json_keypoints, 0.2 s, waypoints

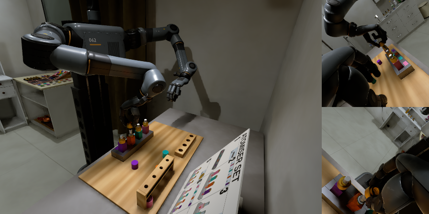R 445 -108 147, -1 0 -100, -94 -34 1, 18, tips 17 30 123, 25 65 124, 6 63 125, -13 42 57. L 446 195 182, 5 -33 -94, -12 93 -34, 36, tips 17 -20 123, 26 -73 125, 6 -72 124, -13 -40 67. Camera 925 -482 493, -58 70 -40, 76 65 4
{"right": {"points": [445.5, -107.8, 267.2, 462.7, -101.9, 147.0, 426.7, -114.7, 147.4], "thumb": [16.5, 29.7, 123.1], "index": [25.2, 65.4, 124.2], "middle": [5.6, 63.5, 124.6], "ring": [-13.5, 41.9, 56.7]}, "left": {"points": [440.5, 234.6, 295.0, 443.1, 220.5, 172.6, 449.6, 168.6, 191.4], "thumb": [16.9, -20.3, 123.2], "index": [25.9, -72.7, 124.8], "middle": [5.6, -72.2, 124.1], "ring": [-13.1, -40.2, 66.5]}}

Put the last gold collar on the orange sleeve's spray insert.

{"right": {"points": [446.7, -107.9, 255.1, 456.3, -104.1, 134.9, 434.2, -112.0, 135.2], "thumb": [20.0, 55.9, 113.9], "index": [24.2, 50.9, 119.5], "middle": [5.6, 49.9, 118.1], "ring": [-13.3, 41.1, 57.5]}, "left": {"points": [440.1, 234.6, 294.7, 442.7, 220.4, 172.4, 449.2, 168.7, 191.1], "thumb": [17.0, -20.3, 123.2], "index": [25.7, -72.6, 124.7], "middle": [5.6, -71.5, 124.3], "ring": [-13.2, -40.2, 66.6]}}
